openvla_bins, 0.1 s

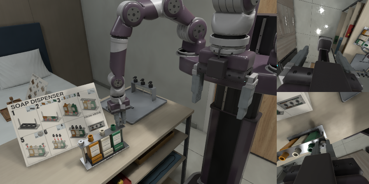R -87 146 927, 4 89 46, 88 -25 41, 22. L 180 27 433, 4 89 45, -71 -29 64, 94. Base. Camera 692, -4 -89 -45

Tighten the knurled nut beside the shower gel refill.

128 128 128 130 165 147 0 128 128 128 128 128 128 255 128 128 128
